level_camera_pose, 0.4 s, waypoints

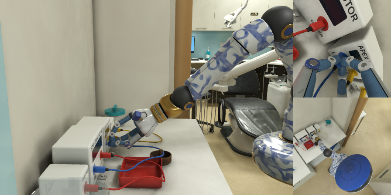R -101 312 849, -85 53 -1, -27 -42 87, 4, tips 0 -13 145, 3 1 144, -12 7 145. Base. Camera 1269, 0 20 98, 100 0 0
R475578462415553499473458587004t500500500i500500500m500500500 B500500500

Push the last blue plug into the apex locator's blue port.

R472579463415552499474458587000t499516491i487493490m519487487
